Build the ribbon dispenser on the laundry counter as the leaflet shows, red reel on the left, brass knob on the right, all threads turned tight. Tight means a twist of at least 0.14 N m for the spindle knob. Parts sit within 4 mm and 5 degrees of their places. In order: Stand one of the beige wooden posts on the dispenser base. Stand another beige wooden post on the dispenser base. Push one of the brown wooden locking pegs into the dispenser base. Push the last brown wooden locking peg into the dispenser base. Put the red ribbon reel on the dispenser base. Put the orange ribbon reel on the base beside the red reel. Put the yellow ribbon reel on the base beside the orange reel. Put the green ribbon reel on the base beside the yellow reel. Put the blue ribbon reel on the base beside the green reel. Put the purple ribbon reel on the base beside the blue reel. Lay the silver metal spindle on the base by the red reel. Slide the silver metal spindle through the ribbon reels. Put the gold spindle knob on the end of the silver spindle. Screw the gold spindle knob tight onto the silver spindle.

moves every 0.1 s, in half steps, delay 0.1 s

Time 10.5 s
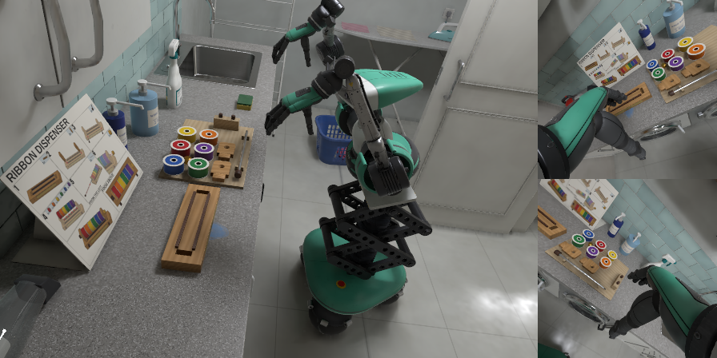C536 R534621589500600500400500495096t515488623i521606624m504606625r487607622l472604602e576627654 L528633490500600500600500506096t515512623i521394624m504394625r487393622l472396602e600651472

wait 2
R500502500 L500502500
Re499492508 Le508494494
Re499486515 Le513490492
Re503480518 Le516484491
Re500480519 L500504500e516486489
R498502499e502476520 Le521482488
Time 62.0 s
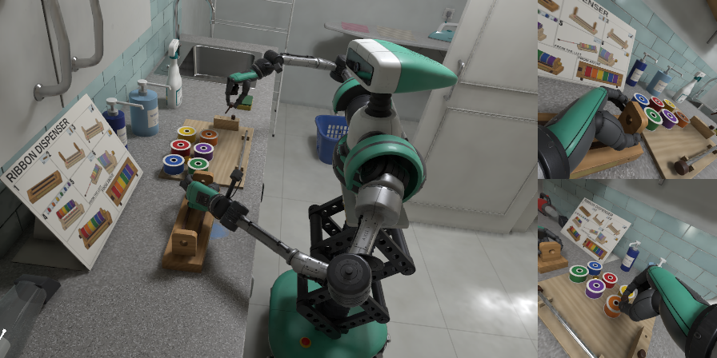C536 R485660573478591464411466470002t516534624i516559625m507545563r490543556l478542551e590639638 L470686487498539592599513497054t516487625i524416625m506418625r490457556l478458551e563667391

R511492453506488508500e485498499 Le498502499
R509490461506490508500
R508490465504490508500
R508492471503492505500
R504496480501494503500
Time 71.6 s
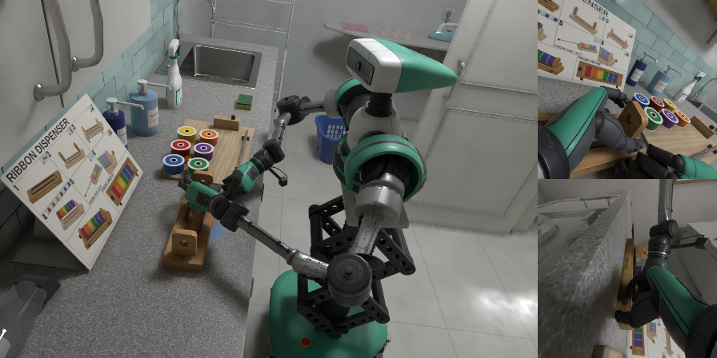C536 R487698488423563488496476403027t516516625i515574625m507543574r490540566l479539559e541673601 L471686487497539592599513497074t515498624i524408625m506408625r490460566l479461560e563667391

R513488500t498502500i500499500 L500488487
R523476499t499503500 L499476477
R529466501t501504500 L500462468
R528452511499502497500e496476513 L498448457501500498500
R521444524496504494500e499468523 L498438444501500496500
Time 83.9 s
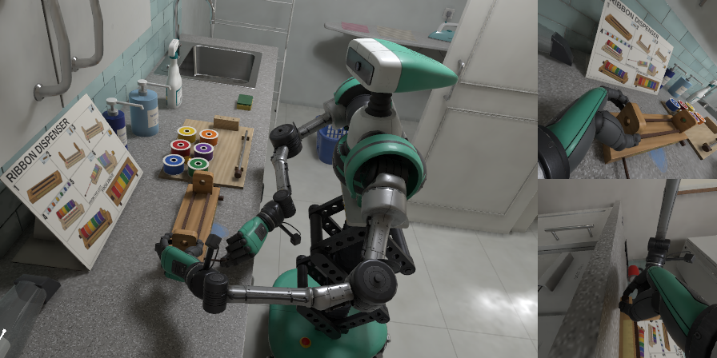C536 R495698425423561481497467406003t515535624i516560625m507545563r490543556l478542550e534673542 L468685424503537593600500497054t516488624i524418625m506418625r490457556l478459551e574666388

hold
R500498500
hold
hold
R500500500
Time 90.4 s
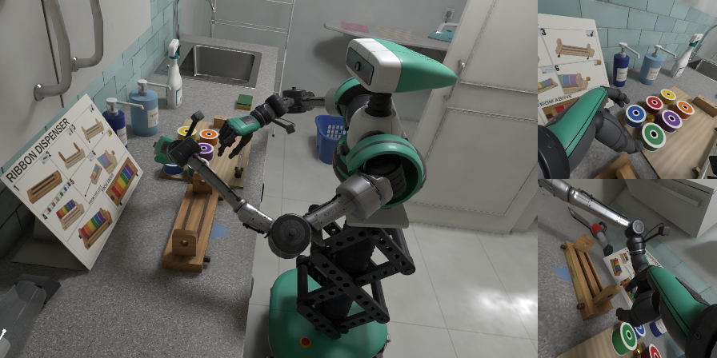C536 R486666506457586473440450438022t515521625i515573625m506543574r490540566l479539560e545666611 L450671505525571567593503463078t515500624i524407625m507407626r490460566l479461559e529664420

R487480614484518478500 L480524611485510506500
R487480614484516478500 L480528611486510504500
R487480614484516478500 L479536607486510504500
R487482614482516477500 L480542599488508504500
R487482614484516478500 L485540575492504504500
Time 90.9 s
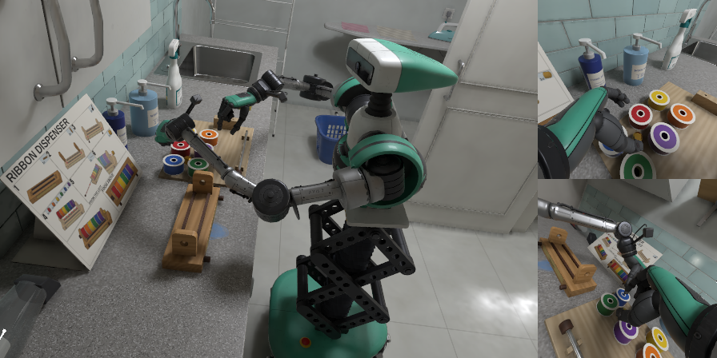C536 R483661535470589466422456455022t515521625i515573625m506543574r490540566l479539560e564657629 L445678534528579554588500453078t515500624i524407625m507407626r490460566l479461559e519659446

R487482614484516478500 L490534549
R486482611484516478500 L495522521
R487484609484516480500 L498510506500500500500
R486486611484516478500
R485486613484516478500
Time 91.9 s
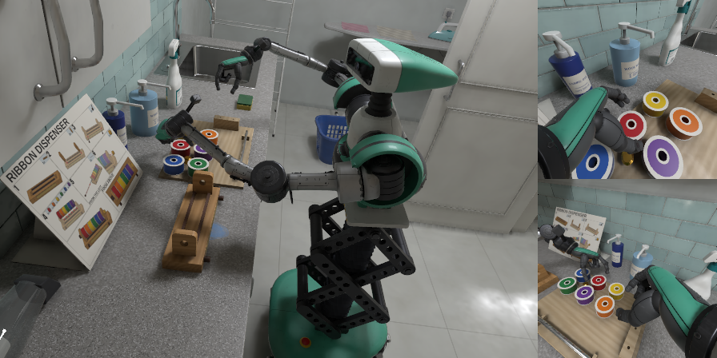C536 R476653593492582444402483490022t515521625i515573625m506543574r490540566l479539560e583644637 L443685545528582550587500451078t515500624i524407625m507407626r490460566l479461559e518657459

R475498606485516480500
R477500583489512484500
R480504554492508487500
R487502525
R496500507501502498500
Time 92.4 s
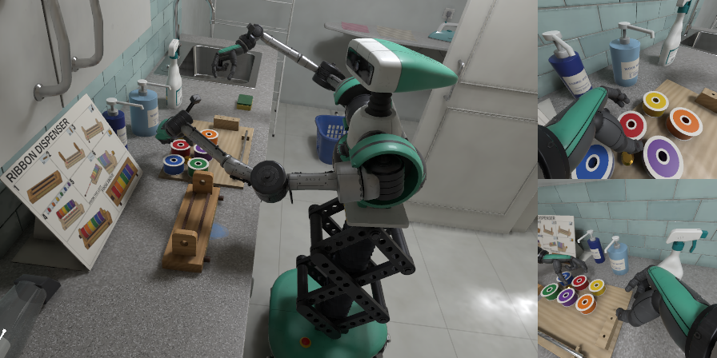C536 R470652617497576435400499502022t515521625i515573625m506543574r490540566l479539560e574647635 L443686545528582550587500451078t515500624i524407625m507407626r490460566l479461559e518657459

hold
hold
L500506500
L500514500
L501522498500498500500
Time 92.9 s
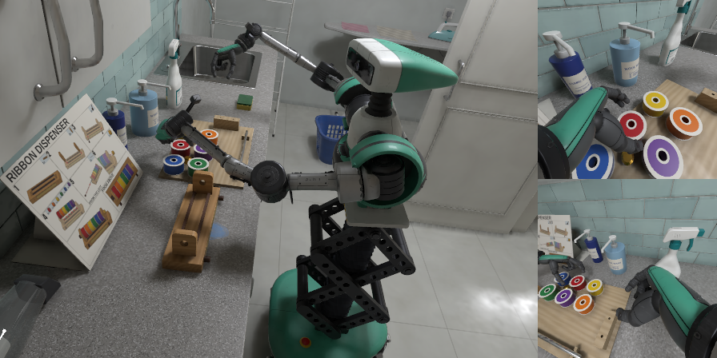C536 R470652618497576435400499503022t515521625i515573625m506543574r490540566l479539560e573647634 L443686545528582550587500451078t515500624i524407625m507407626r490460566l479461559e518657459

L501526498
L501528498
L500524500
L500518500
L500512500
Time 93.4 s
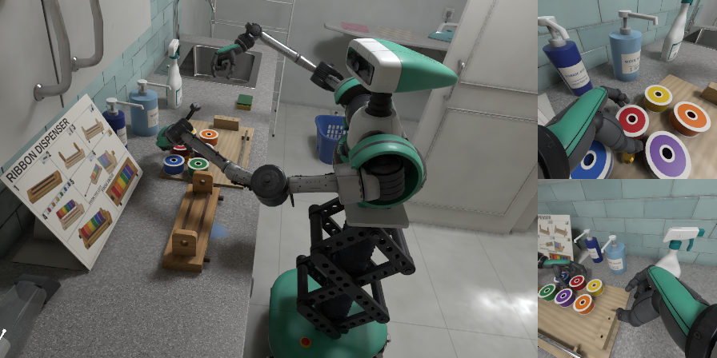C536 R470652618497576435400499503022t515521625i515573625m506543574r490540566l479539560e573647634 L443692545528582550587500451078t515500624i524407625m507407626r490460566l479461559e519660459

hold
L500502500
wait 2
Lt500497500i500503500m499503500
Lt500491500i500508500m499508500
Lt500497500i500501500m500501500
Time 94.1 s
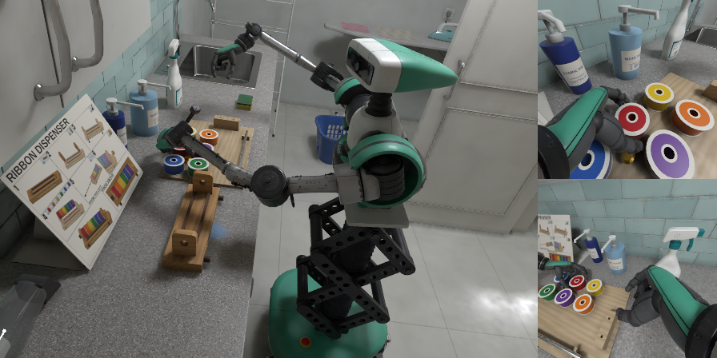C536 R470652618497576435400499503022t515521625i515573625m506543574r490540566l479539560e573647634 L443694545528582550587500451078t515500624i524407625m507407626r490460566l479461559e519661460

Lt500488500i500505500m500505499r500500498l500500499
Lt500497500m500503500r499500500l501500500
Lt500496500m500505500
Lt500497500i500502500m500502500r500500501l500500501
Lt501484499i499506500m500506499r500499498l500500499
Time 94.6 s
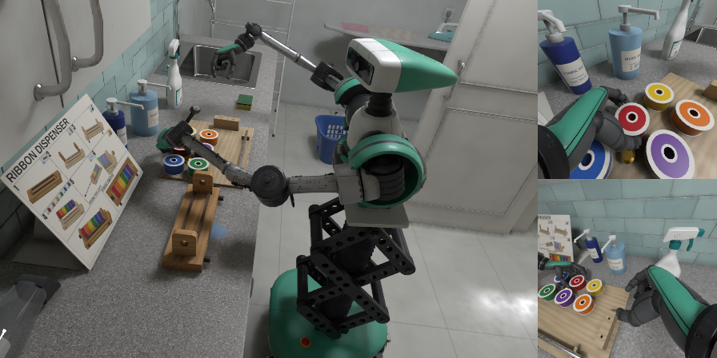C536 R470652618497576435400499503022t515521625i515573625m506543574r490540566l479539560e573647634 L443694545528582550587500452065t515493624i524412625m506414625r490460566l479461559e519661460

Lt502472497i499512500m500511498r500500497l500500497
Lt502469496i499514500m500513498
Lt502470495i499516499m500515498r500500497
Li499517499r500500497l501499498
Ll501499498
Lm500515497r500500497l501499498
Ll500500498
L502498501t501472495i499515499m500514497r500499497l500500498
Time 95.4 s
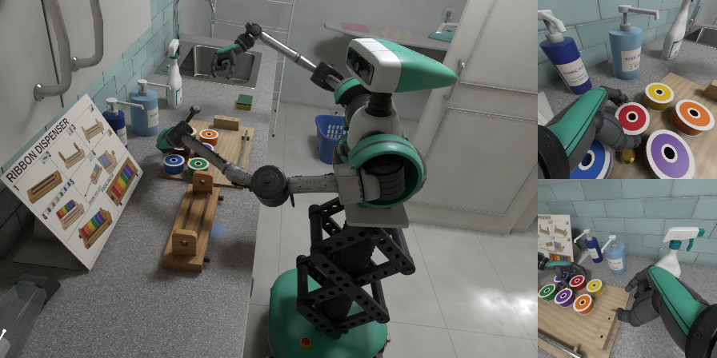C536 R470652618497576435400499503022t515521625i515573625m506543574r490540566l479539560e573647634 L443694545528582550587500452061t515490625i524413625m506414625r490460560l479460554e519661460

L502486501t501474496i499514499m500513498l500500498
L501472498t501475496i499513499m500512498r500499498l500499498e495484490
L503448491497500501500t501477497i499512500m500511499r500499498
L507432479493498502500t501478498i499511500m500510499r500499499
L511426460484496505500t501480498r500499499l500499499
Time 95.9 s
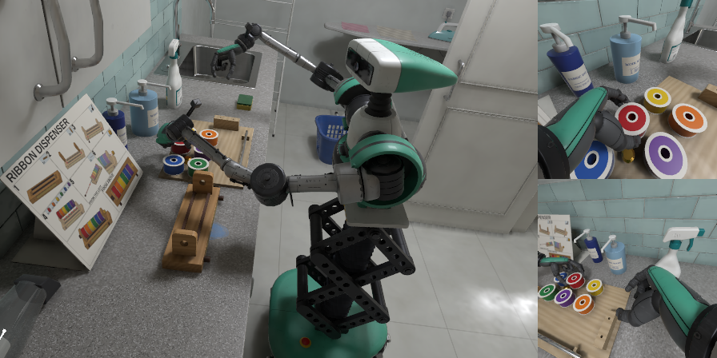C536 R470652618497576435400499503022t515521625i515573625m506543574r490540566l479539560e573647634 L443687544527583549588500452062t515490625i524413625m507414625r490459557l478459552e518658458

R502498501 L517432442475494506500r500498499
L521442431468492508500t502476496i499513499m499512498
L523450423465492509500t502472495i498514499m499513497
L525458420463492511500t502471495i498515499
L525464420461492510500t502472496m500513498e506458449
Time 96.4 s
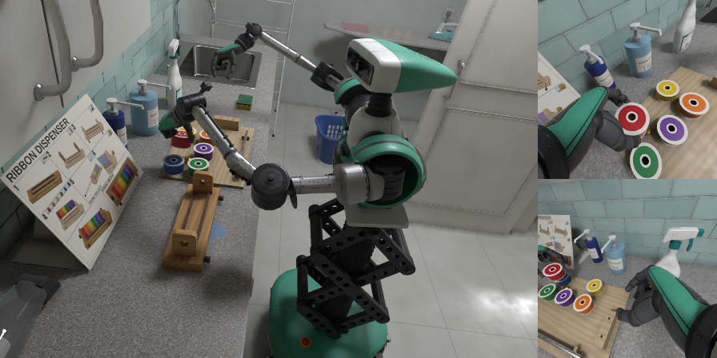C536 R470652618497576435400499503022t515521625i515573625m506543574r490540566l479539560e573647634 L448672527518594529591495458062t515490624i524413625m506414625r490457556l478458551e517650444

L525468418461492510500t502474496i499514499m500512498e507458454
L523470417461492508500t502476497i499513500m500511499e510464457
L524474415461492508500t502478498i499511500m500510499e511468460
L524476415461492508500t502479498m500509499e513470460
L524480415463492511500t501480498e513472462
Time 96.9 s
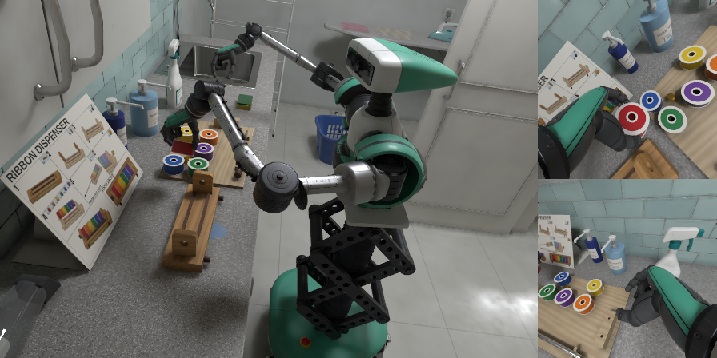C536 R470652618497576435400499503022t515521625i515573625m506543574r490540566l479539560e573647634 L453664504508600497594491468062t515491625i523413625m506414625r490457556l478458551e519640432

L524484415461492510500t501477497i499512499m500511498e515476463
L525486413461492508500t501473496i499514499m500512498e516478463
L525488413461490508500t501472495i499515499m500513497e518480464
L525494413461490510500m500513498
L525498413461492510500t501473496i499514500m500512498
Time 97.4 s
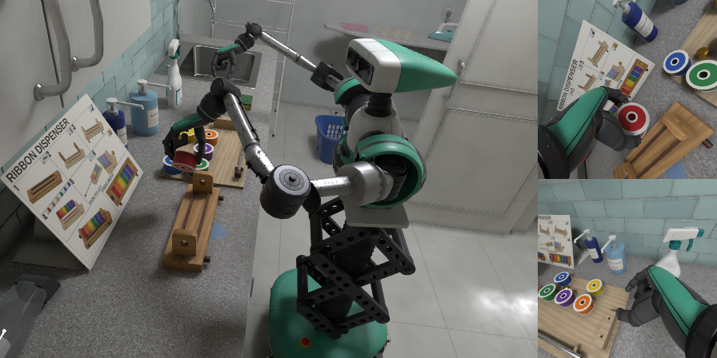C536 R470652618497576435400499503022t515521625i515573625m506543574r490540566l479539560e573647634 L459661481501594465597491479062t515491624i523413625m506415625r490457556l478458551e524634422

L523502413463492509500t501475496i499513499
L523506413463490509500t501477497i499512500m500511499
L522516415461490508500t501478498i499511500m500510499
L522522417461492510500t501479498m501509499e527500463
L518534420463492511500t500480498e526504467
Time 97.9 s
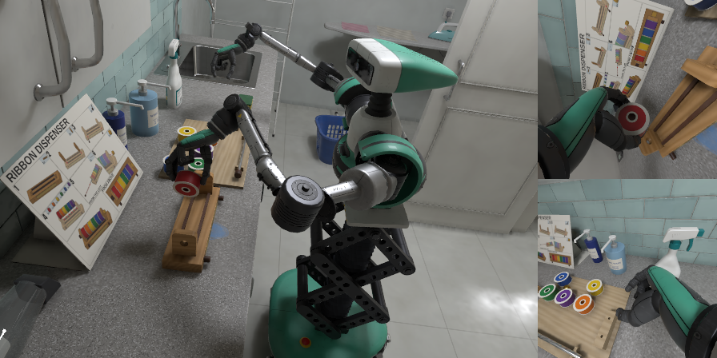C536 R470652618497576435400499503022t515521625i515573625m506543574r490540566l479539560e573647634 L465662457497577436599495489062t515491624i523413626m506414625r490457556l478458551e530633411

L517546425465490509500t501478497m500510498
L511560441471492505500t501474496i499514499m500512498
L508566456480496504500t501472495m500513497
L503562472489498503500i499515499
L501550484i499514499
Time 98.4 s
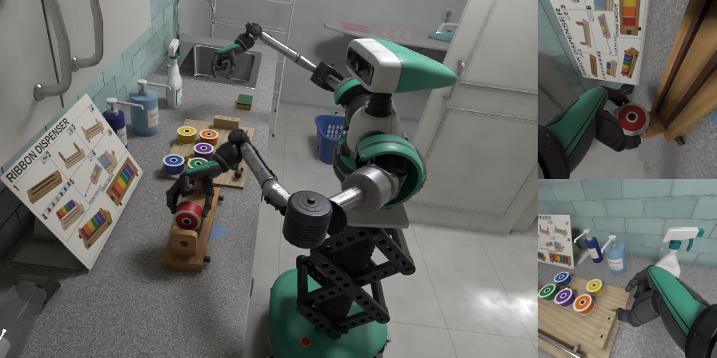C536 R470652618497576435400499503022t515521625i515573625m506543574r490540566l479539560e573647634 L468675440496558419600499495062t515490624i524413625m506414625r490457556l478458551e535637404

L501536492t502474496m500512498
L500524494t502476497i499512500m500511499
L501512498t502478498i499511500m500510499
Lt501481498i499510500m500509499
L500500500i499510500m500509499
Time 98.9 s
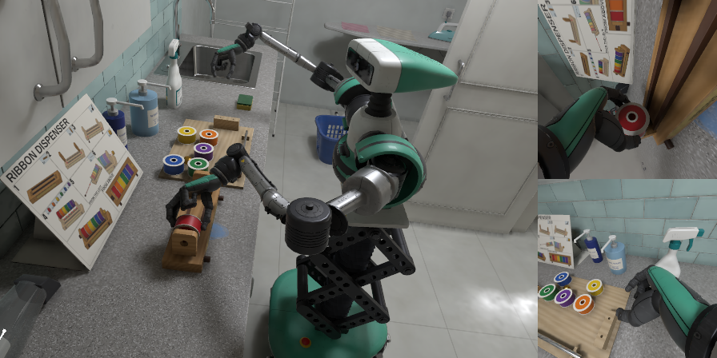C536 R470652618497576435400499503022t515521625i515573625m506543574r490540566l479539560e573647634 L468682438496557418600500495062t515491624i524413626m507414625r490457556l478458551e536641403

L500498500
Lt501478497i499512499m500510498
Lt501476497i499513499m500512498
Lt502475497
hold
Lt502477497i498512500m499511498
L501502498t501478498
L500504494i499511500m500510499
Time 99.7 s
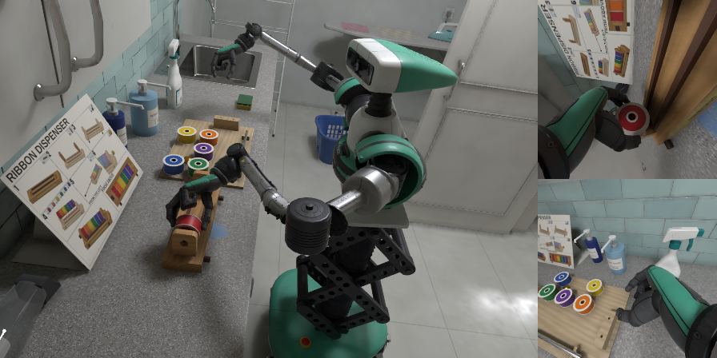C536 R470652618497576435400499503022t515521625i515573625m506543574r490540566l479539560e573647634 L468682438496557418600500495062t515491624i524413625m506414625r490457556l478458551e536641403

L501508492497498501500
L501508492496498501500t501475496i499513499m500511498
L500510494t501472496i499514500m500513498e500498500
L502510494t502471495i498515499e499494502
L501506496e499498502
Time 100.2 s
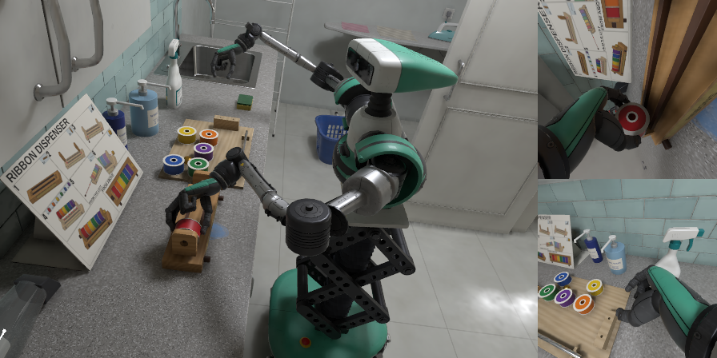C536 R470652618497576435400499503022t515521625i515573625m506543574r490540566l479539560e573647634 L468685437497556417600500496062t515490625i524413625m506414625r490457556l478458551e537642403

L501504498t502472495
Lt501473496
Lt501474496i499514499
Lt501476497i499513500m500511498
Lt501478497i499511499m500510498
Lt501484499i499508500m500507499
Lt500495500i500503500m500503500
L500500500t500501500i500500501m500500501
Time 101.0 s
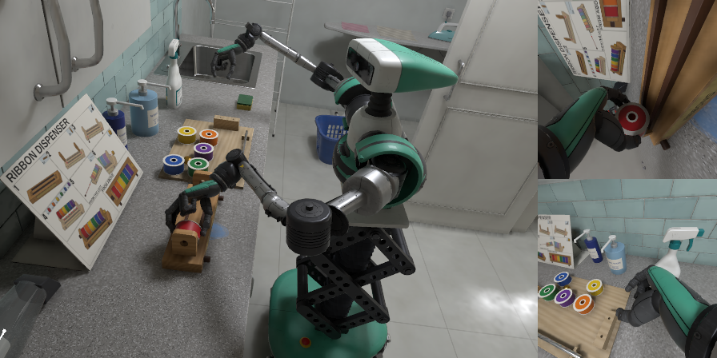C536 R470652618497576435400499503022t515521625i515573625m506543574r490540566l479539560e573647634 L468685436497556417600500496062t515491625i524413625m506414625r490457556l478458551e537641403

Lt500501500i500499500m500499500
Lt500501500i500498500m500498500
Lt500502500i500498500m500498500
Lt500507500i500495500m500494500r500501501l500501501
Lt500509500i500493500m500492500r500501502
Lt500507500i500496500m500495500r500502506l500501504
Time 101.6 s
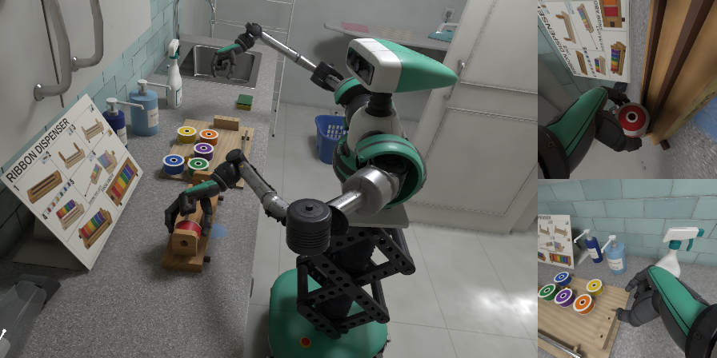C536 R470652618497576435400499503022t515521625i515573625m506543574r490540566l479539560e573647634 L468686436497556417600500496073t515497625i524408626m506409626r490457556l478458551e537641403

Lt500503500i500499500r500501504l501502506
Lr500502507
Lt500499500l500500503
Lr500501504l500500502
Li500501500l500500502
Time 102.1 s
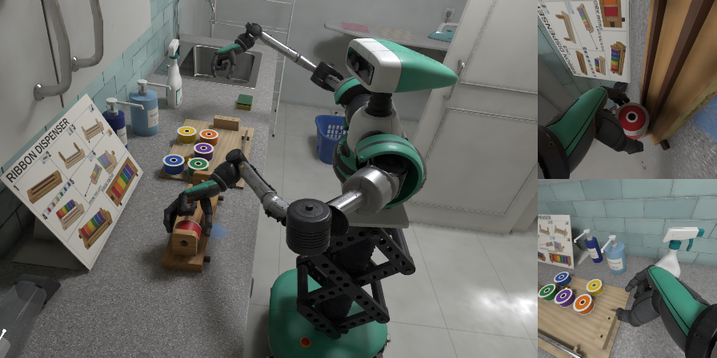C536 R470652618497576435400499503022t515521625i515573625m506543574r490540566l479539560e573647634 L468686436497556417600500496081t515501625i524405626m506405626r490460564l478460557e537641403

Lr500500501l501501502
L502498501
L501490503
L500476506
L501458522502498501500
L500446538508496503500
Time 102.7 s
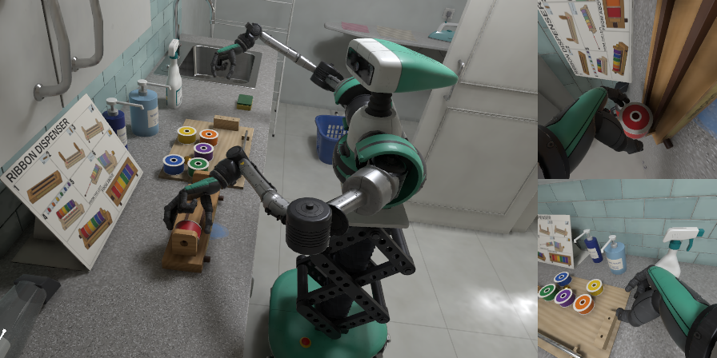C536 R470652618497576435400499503022t515521625i515573625m506543574r490540566l479539560e573647634 L469683437497556417600500496080t515501625i524406626m506405626r490460566l479461560e537641403

L499446561517494506500
L499454580525492508500
L499466590530490510500e462492551
L500478595535488510500e463496553
L498484594537488510500e467490554
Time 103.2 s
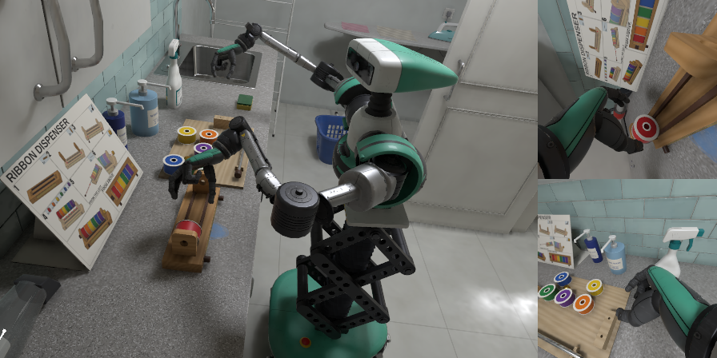C536 R470652618497576435400499503022t515521625i515573625m506543574r490540566l479539560e573647634 L468672456498571429600506504080t515501625i524406626m506405626r490460566l479461560e529638412

L500490595537488510500e471472554
L499492597536488512500e476458553
L499494597536488512500e481452551
L499496597536488512500e485452552
L500498595537488510500e486470548
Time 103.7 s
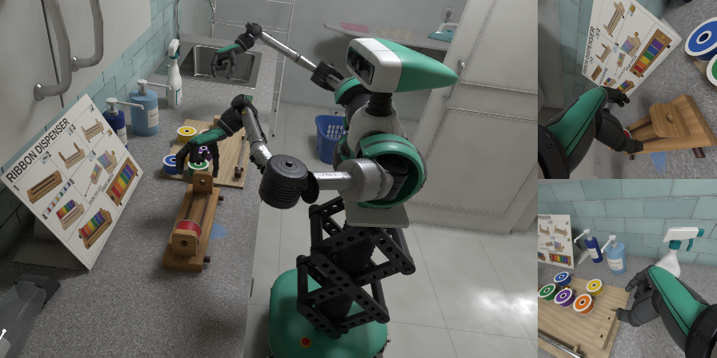C536 R470652618497576435400499503022t515521625i515573625m506543574r490540566l479539560e573647634 L468670483497590456598513518080t515501625i524406626m506405626r490460566l479461560e522631426

L500500595537488510500e485490550
L500502595536488512500
L500502595536488512500
L501506593536490512500
L501506593536490512500
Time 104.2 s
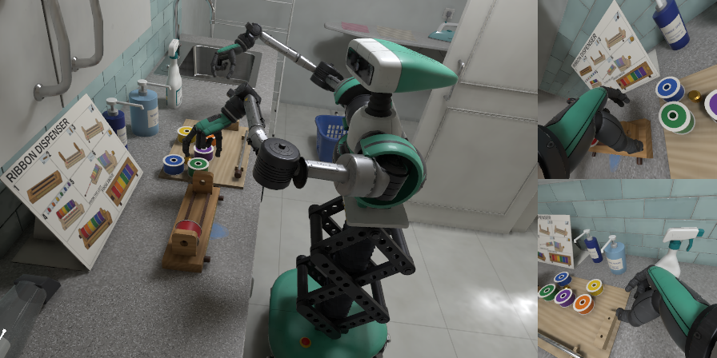C536 R470652618497576435400499503022t515521625i515573625m506543574r490540566l479539560e573647634 L468671509491598485593514534080t515501625i524406626m506405626r490460566l479461560e518629440

L501510593536488512500e492522550
L500512595536488512500e494518555
L500512595536488512500e497520554
L502514596536488512500e499526554
L502518594538488513500e501530555
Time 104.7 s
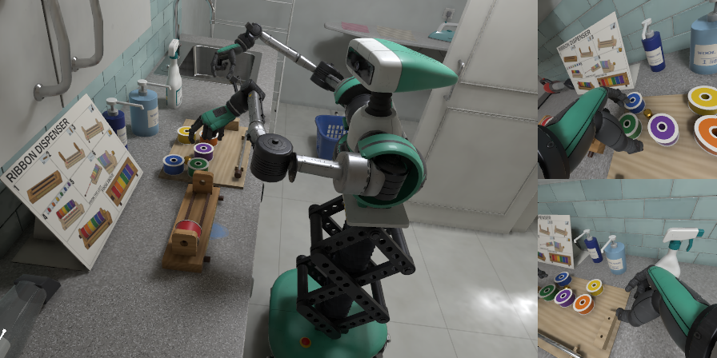C536 R470652618497576435400499503022t515521625i515573625m506543574r490540566l479539560e573647634 L467674535481597515587510547080t515501625i524406626m506405626r490460566l479461560e516634454

L501520593538488513500e504530552
L501522593536490512500
L501530591532490511500
L501536587528492510500
L501536568519494506500
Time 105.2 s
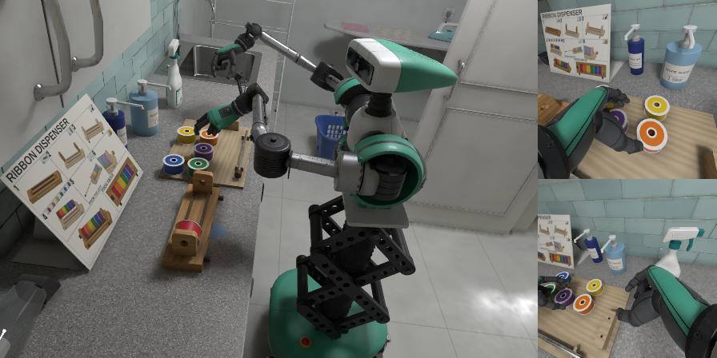C536 R470652618497576435400499503022t515521625i515573625m506543574r490540566l479539560e573647634 L467680560469586541581502558080t515501625i524406626m506405626r490460566l479461560e518642469

L500530544509498503500
L499518521
L500506506
Le500492500
hold
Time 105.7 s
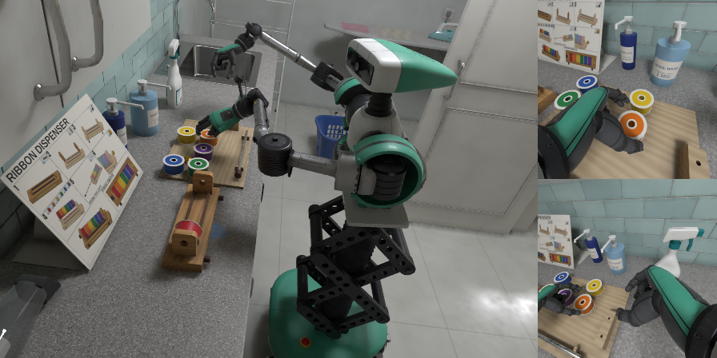C536 R470652618497576435400499503022t515521625i515573625m506543574r490540566l479539560e573647634 L467685569466582546580500559080t515501625i524406626m506405626r490460566l479461560e520647478

hold
hold
hold
L501506498
L500514500
L500522500
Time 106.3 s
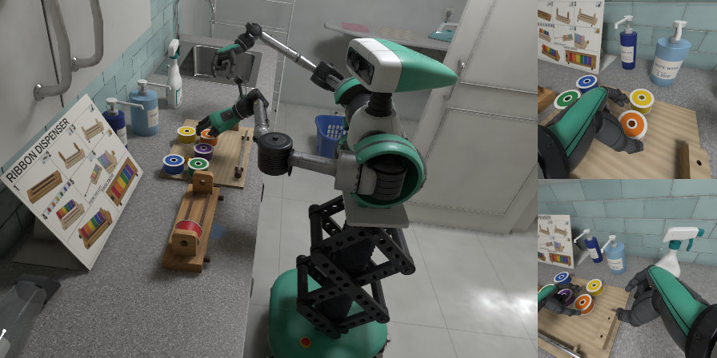C536 R470652618497576435400499503022t515521625i515573625m506543574r490540566l479539560e573647634 L467686569466582546581500559080t515501625i524406626m506405626r490460566l479461560e520646478

L500526500
L500528500
L500524500
L500518500
L500514500
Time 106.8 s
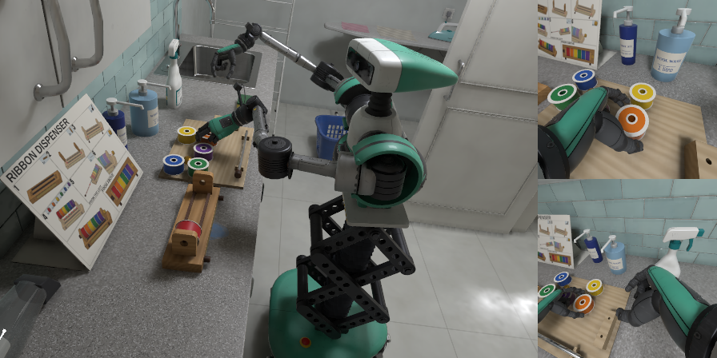C536 R470652618497576435400499503022t515521625i515573625m506543574r490540566l479539560e573647634 L467693569466582546581500559080t515501625i524406626m506405626r490460566l479461560e521649478

hold
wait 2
Lt500495500i500505500m500505500
Lt500490500i500510500m500511500
Lt500492500i500506500m500507500
Lt500493500l500500499
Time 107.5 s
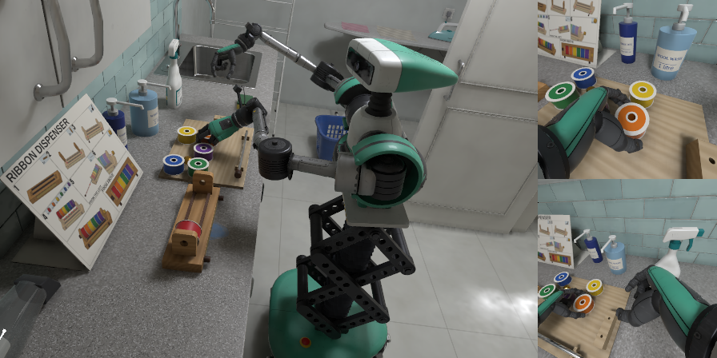C536 R470652618497576435400499503022t515521625i515573625m506543574r490540566l479539560e573647634 L467694569466582546581500559071t515496625i524411626m506410626r490460566l479461560e521650478

Lt501484499i499507500m500506499r500500498l500500498
Lt502473497i499513500m500512498r500500497l501500497
Lt502473496i499515499m500513497
Lt502471496i499518499m500516497r500500497l501499497
Lr500500497
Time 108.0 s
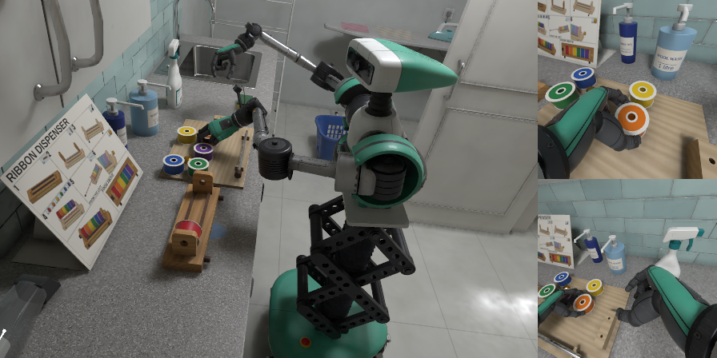C536 R470652618497576435400499503022t515521625i515573625m506543574r490540566l479539560e573647634 L467694569466582546581500559062t515491624i524413626m506414625r491460563l479461557e521650478

Lt502471495l500500498
Lr500500497l500500498
L501492498
L501480498i498516498r499499497l500499498
L500458494t502472496m499513498l500499498
L501438484498500499500t502474496i498514499e491466484
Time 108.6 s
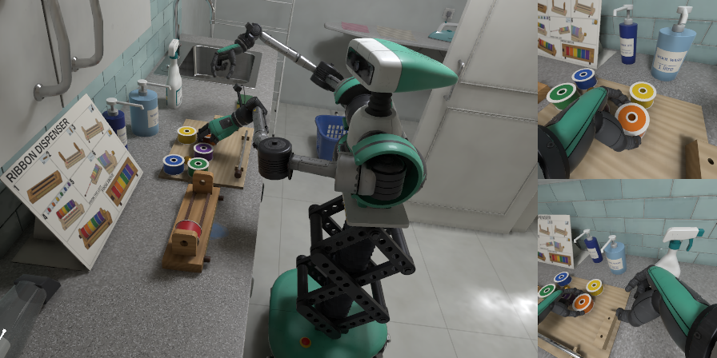C536 R470652618497576435400499503022t515521625i515573625m506543574r490540566l479539560e573647634 L467692569466582546581500559062t515491624i524414626m507415625r491460559l479460553e521650478

L502428463489504496500t502476497i499513499m500511498r500499499l500499499e486456472
L499428441477508492500t501478498i499512500m500510499l500499499e485452457
L498438423470510490500t501479498i499511500m500509499r500498499e487456451
L499448413465512490500t501480498e489458446
L501456410463512490500t501479498e492460447
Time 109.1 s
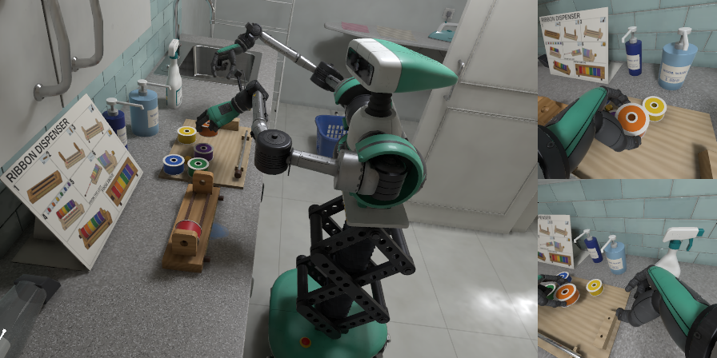C536 R470652618497576435400499503022t515521625i515573625m506543574r490540566l479539560e573647634 L467676557472589536583504555062t515492624i524414626m506415625r490459557l478458551e518640470

L501464408462512487500t501476497i499513499m500511498r500499499e495466446
L501466408462514487500t501474497i499514499m500512498e498464451
L500472405462514487500t501473497i499515499m500513498
L500474405462512487500
L500478405462512487500t502474497i499514499m500512498
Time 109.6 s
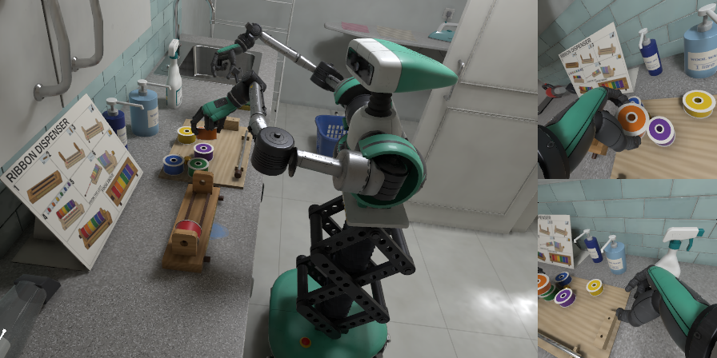C536 R470652618497576435400499503022t515521625i515573625m506543574r490540566l479539560e573647634 L467667533483598508590512542062t514492624i524414626m506415625r490457556l478458551e517630456

L502478406461512489500t502472496i499515499m500513498e508468450
L502482406461512489500t502470495m500514497e515450448
Re500500500 L503486404462512487500i499516498e521440450
L501488403462512487500e525444451
L501492403462512487500e521468450
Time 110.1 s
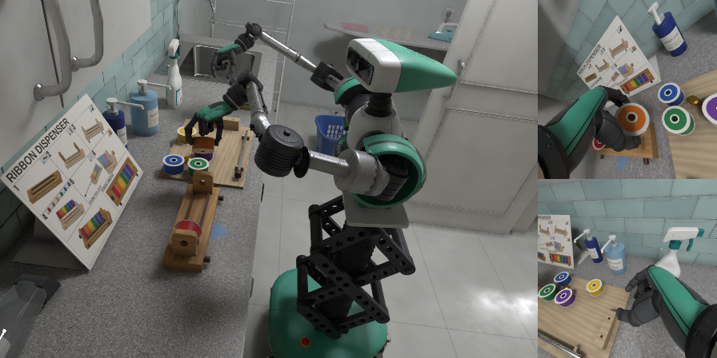C536 R470652618497576435400499503022t515521625i515573625m506543574r490540566l479539560e573647634 L468662506492597476595514527062t514491624i524414626m506415625r490457556l478458551e520620442

L503494404462512487500t502473496i498514499m500512498e518484451
L503496404463512490500t502476497i498513499m500511498e521484450
L503506404463512490500t502478498i499511500m500510499
L500506405463512490500t502480498m500509499
L502516406462512487500i499510500m500508499
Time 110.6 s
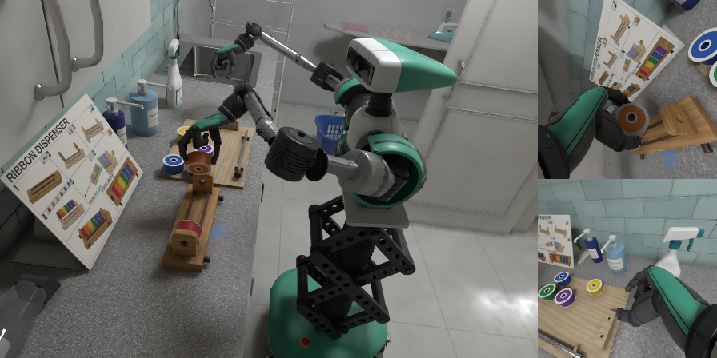C536 R470652618497576435400499503022t515521625i515573625m506543574r490540566l479539560e573647634 L468660480497584446599511512062t515492624i524414625m506415625r490457556l478458551e525614429

L501524408464512488500m500509498
L503538410464512488500t501478497i499512499m500510498e523502457
L503552421467512491500t501476497i499513499m500511498
L502564437475510494500t501475497i499514499m500512498
L499566458485506495500
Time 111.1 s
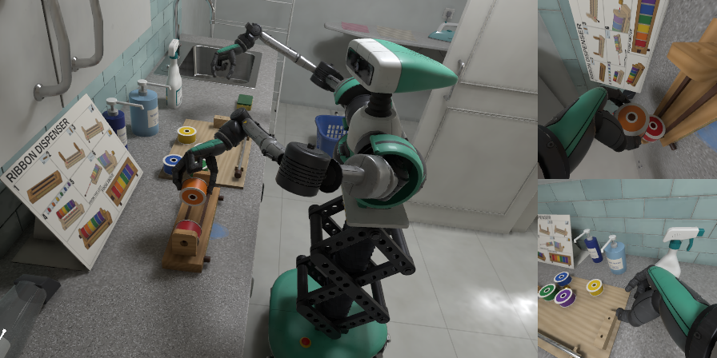C536 R470652618498576435400500503022t515521625i515573625m506543574r490540566l479539560e573647634 L469668455497563423600503498062t515492624i524414625m506415625r490457556l478458551e530616417

L500560475492502497500t501476497i498513499m500511498
L501546485
L501532492
L499516496t501477498i499512500m500510499
L501506498
